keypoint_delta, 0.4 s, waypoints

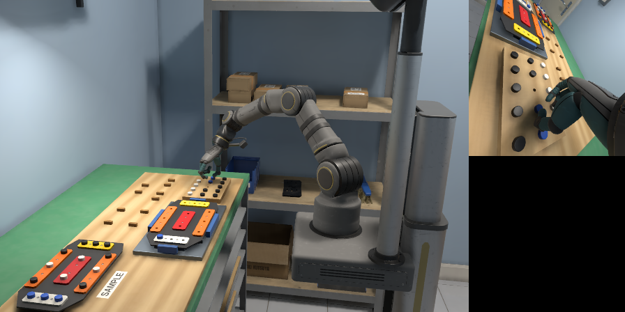R -79 564 1557, 0 100 0, -81 0 -58, 10, tips 15 24 91, 15 55 92, 5 37 62. Base. Camera 608, 0 30 96, 100 -1 0

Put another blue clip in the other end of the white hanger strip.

R500518499503499504496499498t500500500i500500500m500500500 B500500500
